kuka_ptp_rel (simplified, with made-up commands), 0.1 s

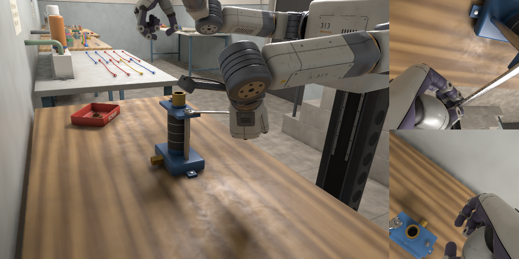R joints 93 21 -59 63 70 -94 39, 683 -118 1070, -21 20 -96, 98 4 -21, 14, tips 17 26 107, 17 67 108, 6 43 74, -10 41 66, -22 39 59. L joints 90 16 -101 35 139 -107 70, 582 82 923, -72 -69 -13, -1 -16 99, 0, tips 15 -39 123, 24 -51 125, 6 -53 125, -10 -43 56, -22 -42 50. Torso joints 594. Base. Camera 1021 542 1136, -51 -77 -38, -84 55 3

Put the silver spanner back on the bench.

R: PTP_REL {A1 -0.02, A2 0.06, A3 0.02, A4 0.05, A5 0.02, A6 0.00, A7 -0.01}
R: GRIP(14.4)
L: PTP_REL {A1 0.09, A2 1.44, A3 0.38, A4 2.53, A5 0.42, A6 1.67, A7 1.75}
L: SET_thumb({thumb_x -0.4, thumb_y 2.1, thumb_z 1.0})
L: SET_middle({middle_x 0.5, middle_y -1.1, middle_z 0.0})
